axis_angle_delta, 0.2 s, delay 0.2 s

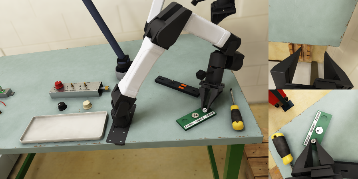R 357 -233 25, -18 -53 -83, -95 30 2, 15. L 397 293 114, 2 -1 -100, -3 100 -1, 75. Camera 336 -842 598, -28 75 -61, 96 22 -17

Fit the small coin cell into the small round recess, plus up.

right position: 0.0 0.0 -0.1; rotation: -0.50 0.87 -0.03 0.3; gripper: 2.0
left position: 0.0 0.0 0.0
